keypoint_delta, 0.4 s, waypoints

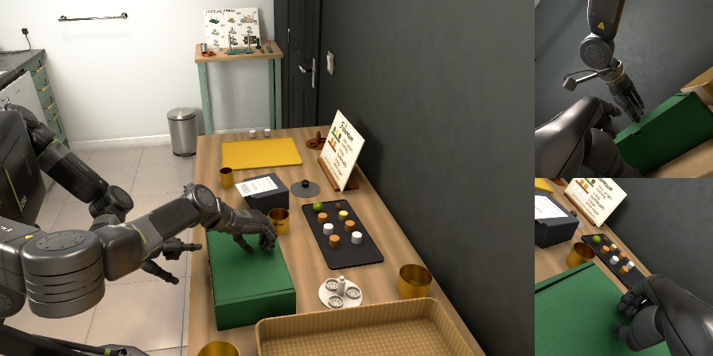R -47 635 745, 15 98 8, 87 -18 46, 18, tips 15 32 124, 21 64 125, 4 65 125, -13 65 122, -27 67 110. L -210 648 700, 80 57 16, -56 82 -11, 69, tips 15 11 123, 15 -104 124, 6 -43 78, -10 -39 72, -21 -38 69. Base. Camera 731, -1 51 86, 100 3 0

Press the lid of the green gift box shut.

R502507499496500497504499501t500498501i500500500m500500500l500499500 L501500500497504500502497501t500501500i500498500m500500497r500499494l500499490 B500500500
